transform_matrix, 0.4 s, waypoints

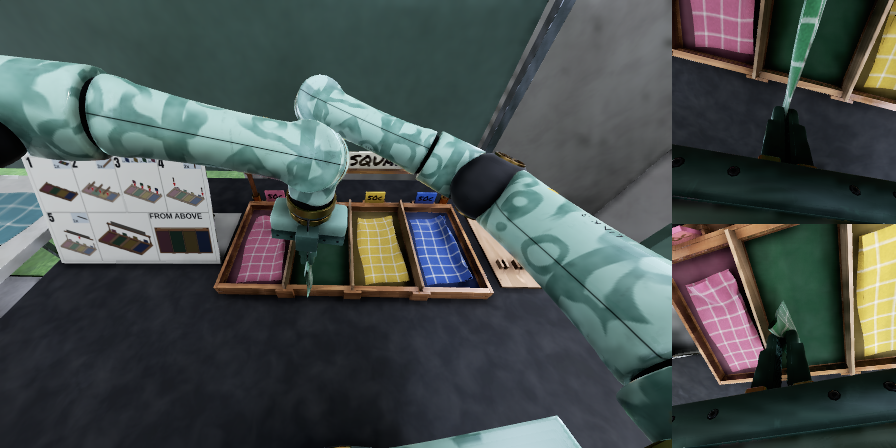R 582 -17 964, 3 11 -99, -16 -98 -11, 7. L 418 7 963, 2 12 -99, -17 -98 -13, 2. Base. Head -8 47. Camera 169 -11 1314, 68 -9 -73, -14 -99 0
right matrix: 0.986 -0.161 0.031 0.582 -0.164 -0.981 0.107 -0.017 0.013 -0.111 -0.994 0.964; gripper: 0.007
left matrix: 0.984 -0.174 0.020 0.418 -0.176 -0.977 0.124 0.007 -0.002 -0.126 -0.992 0.963; gripper: 0.002
base: 0.000 0.000 0.000
head: -0.139 0.819

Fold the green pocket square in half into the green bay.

right matrix: 0.986 -0.155 0.055 0.623 -0.164 -0.961 0.224 -0.001 0.018 -0.230 -0.973 0.953; gripper: 0.004
left matrix: 0.983 -0.175 0.046 0.460 -0.181 -0.955 0.234 0.024 0.003 -0.238 -0.971 0.950; gripper: 0.000
head: -0.141 0.819
